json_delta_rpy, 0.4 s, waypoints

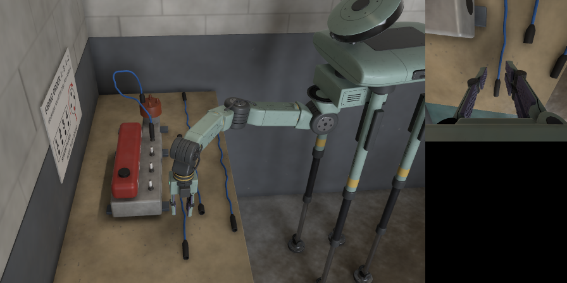R 836 254 100, 6 -4 -100, -100 7 -7, 36. Base. Camera 1009 1198 1091, -22 -77 -60, -96 27 2

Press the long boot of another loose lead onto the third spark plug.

{"arm": {"position": {"x": 8.0, "y": 85.0, "z": -28.5}, "rotation": {"roll": 10.6, "pitch": 2.7, "yaw": -6.7}}, "base": {"forward": -0.1, "left": 0.0, "turn_left": 0.0}}
